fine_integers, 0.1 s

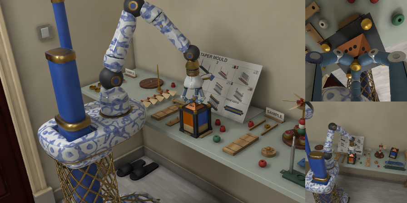R 356 -235 151, 5 1 -100, -85 -52 -5, 11, tips 0 -14 128, 12 6 127, -12 6 127. Base. Camera -738 -1346 891, 55 72 -42, 77 -63 -8
35616,-23460,15054,-27066,15246,-572,1100,0,-1377,12805,1169,562,12704,-1228,621,12669,0,0,0

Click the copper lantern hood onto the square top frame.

35578,-23344,13322,-27077,15234,-426,0,0,-621,12725,93,29,12395,-227,121,12474,0,-4,-1
